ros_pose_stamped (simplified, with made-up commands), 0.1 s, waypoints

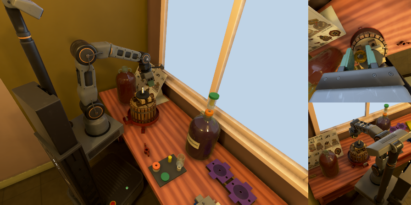R 440 -125 311, 22 -16 -96, -59 -81 0, 32. Base. Camera -303 -705 874, 64 47 -61, 60 -80 2
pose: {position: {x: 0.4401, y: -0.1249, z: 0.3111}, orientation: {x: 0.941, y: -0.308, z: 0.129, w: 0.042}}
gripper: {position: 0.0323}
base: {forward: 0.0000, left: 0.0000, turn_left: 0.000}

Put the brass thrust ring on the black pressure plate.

pose: {position: {x: 0.4157, y: -0.1224, z: 0.3304}, orientation: {x: 0.946, y: -0.294, z: 0.132, w: 0.042}}
gripper: {position: 0.0003}
base: {forward: 0.0002, left: 0.0000, turn_left: -0.001}
